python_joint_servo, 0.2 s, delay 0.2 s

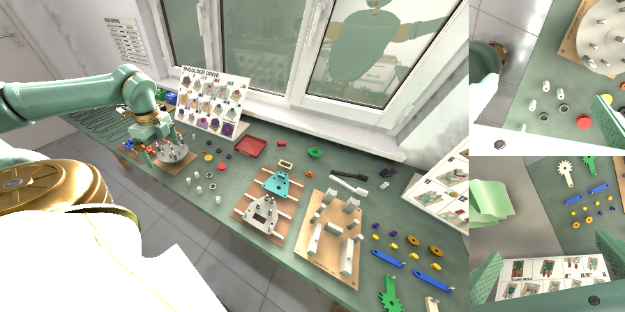R joints 135 49 -94 76 -133 145 151, 562 -355 358, 0 0 -100, 0 100 0, 110. L joints 94 112 -77 129 -120 107 95, 312 481 158, 0 0 -100, 93 37 0, 110. Torso joints 189. Base. Head 43 44. Camera 195 56 505, 53 49 -70, 68 -73 0
right.servo_j([2.349, 0.857, -1.647, 1.324, -2.329, 2.537, 2.632])
right.gripper.move(0.110)
left.servo_j([1.644, 1.958, -1.352, 2.258, -2.088, 1.876, 1.655])
left.gripper.move(0.110)
torso.move(0.189)
base.move(0.000, 0.000, 0.000)
head.move(0.749, 0.771)

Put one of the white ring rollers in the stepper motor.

right.servo_j([2.349, 0.858, -1.647, 1.325, -2.329, 2.537, 2.632])
left.servo_j([1.644, 1.959, -1.353, 2.260, -2.088, 1.875, 1.656])
base.move(0.045, 0.044, 0.064)
